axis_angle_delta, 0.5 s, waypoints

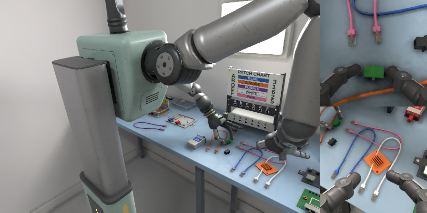R 343 -437 170, 62 35 -70, 50 -87 0, 34, tips 0 -27 145, 23 103 129, 0 25 147, -23 102 130. L 503 -175 21, 2 -65 -76, -98 12 -13, 34, tips 0 27 145, 23 -100 131, 0 -25 147, -23 -100 131. Base. Camera -380 -638 660, 62 67 -40, 70 -70 -9

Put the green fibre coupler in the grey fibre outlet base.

right position: 0.0 0.1 0.0; gripper: 3.4; thumb: 0.0 -0.1 0.0; index: 0.0 -0.1 0.0; middle: 0.0 0.1 0.0; ring: 0.0 0.0 0.1
left position: 0.0 0.1 -0.5; rotation: 0.86 -0.42 0.29 0.2; gripper: 2.4; thumb: 0.0 -0.5 0.0; index: 0.0 -0.2 -0.2; middle: 0.0 0.5 0.0; ring: 0.0 -0.2 -0.2
base: 0.0 0.0 0.0
